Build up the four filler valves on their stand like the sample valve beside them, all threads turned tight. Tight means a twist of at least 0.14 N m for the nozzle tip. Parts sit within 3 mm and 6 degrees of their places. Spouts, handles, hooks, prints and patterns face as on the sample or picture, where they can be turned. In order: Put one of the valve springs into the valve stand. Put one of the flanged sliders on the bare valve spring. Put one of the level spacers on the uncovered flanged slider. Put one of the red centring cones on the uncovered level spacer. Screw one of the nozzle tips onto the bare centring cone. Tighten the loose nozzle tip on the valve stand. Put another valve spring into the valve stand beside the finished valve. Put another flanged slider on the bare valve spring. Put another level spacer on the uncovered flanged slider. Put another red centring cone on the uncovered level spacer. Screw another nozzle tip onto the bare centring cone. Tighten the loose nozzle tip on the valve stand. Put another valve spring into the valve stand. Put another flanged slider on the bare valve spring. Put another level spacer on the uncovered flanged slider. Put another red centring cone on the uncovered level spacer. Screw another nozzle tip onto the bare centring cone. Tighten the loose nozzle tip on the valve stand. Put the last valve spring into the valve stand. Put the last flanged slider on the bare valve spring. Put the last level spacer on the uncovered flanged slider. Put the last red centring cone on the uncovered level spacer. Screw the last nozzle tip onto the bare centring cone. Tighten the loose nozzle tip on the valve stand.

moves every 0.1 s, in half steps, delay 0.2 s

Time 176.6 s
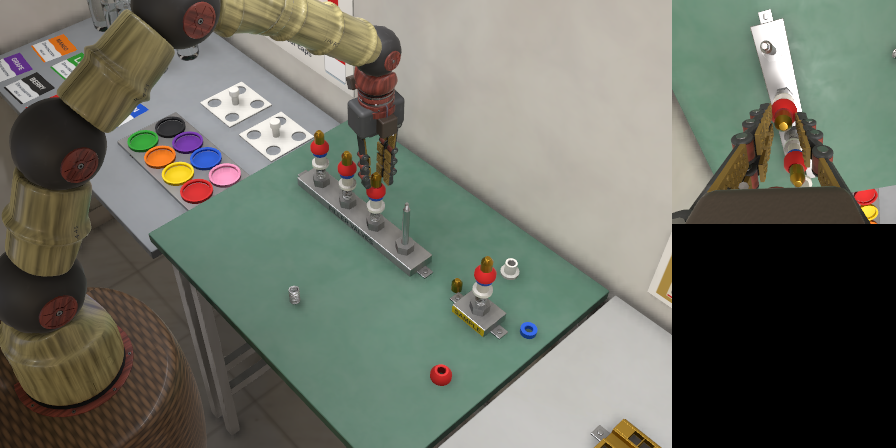C547 R511764528500600500425500433028e445636470

R500496497500384500500
R500496497500384500500
R500498497500384500500
R500496497500386500500
R500496497500386500500
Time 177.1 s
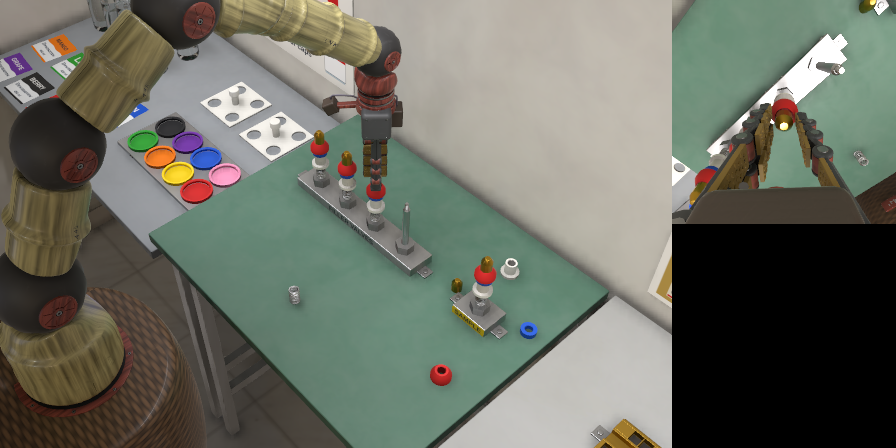C547 R511765528500600500520500402028e445636470

R500496497500384500500
R501496496500384500500
R500498497500386500500
R500498497500386500500
R500498497500384497500
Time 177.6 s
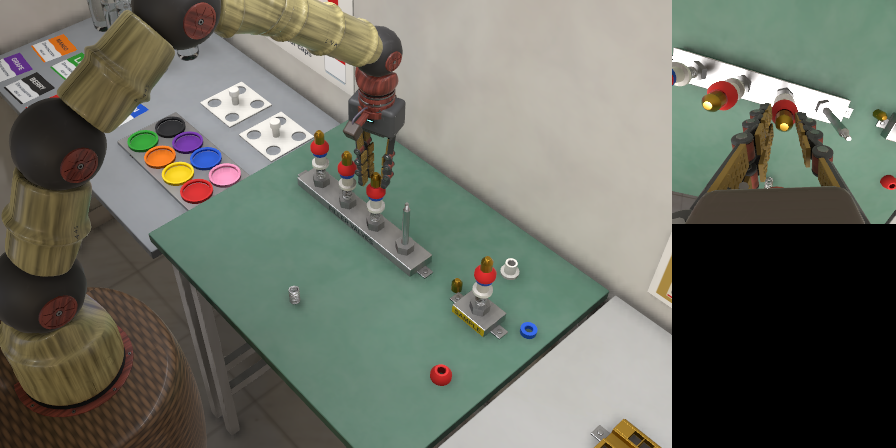C547 R511764528500600500595500468028e445636470

R500496497501384499500
R497496497500384500500
R500496497500386500500
R500496497499386499500
R500496497500384500500
